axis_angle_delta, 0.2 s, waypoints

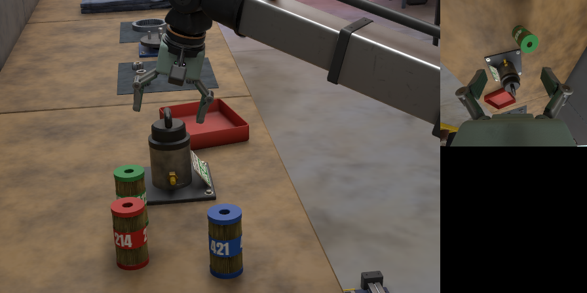R 554 600 210, 16 24 -96, 7 97 25, 96. Base. Camera -599 632 646, 91 -9 -40, -12 -99 -3

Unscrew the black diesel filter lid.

position: 4.4 0.0 -0.9; rotation: 0.06 0.27 -0.96 35.1
base: 0.0 0.0 0.0
